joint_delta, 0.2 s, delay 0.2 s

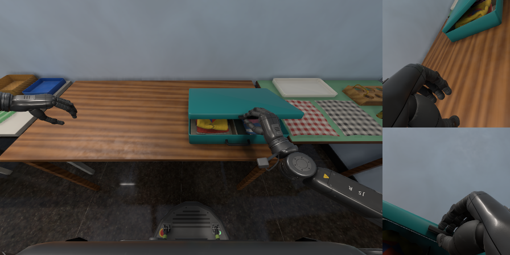R joints 1 70 -27 135 -48 -37 114, 446 -225 206, 77 33 -54, 57 1 82, 5, tips 15 37 124, 21 57 125, 4 59 125, -13 63 122, -28 56 110. L joints 81 83 -77 71 135 -72 -74, 448 506 204, 13 -17 -98, -58 79 -21, 36, tips 15 -21 124, 21 -72 125, 4 -72 125, -13 -73 122, -28 -74 110. Torso joints 264. Base. Head 0 48. Camera 99 0 587, 62 0 -78, 0 -100 0

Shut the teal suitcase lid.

R432437523456343532581495t504516494i500498499m500499499r500499501l501500500 L500498500497500499500501t500500500i500500500m500501500r500500500l500500500 B500500500
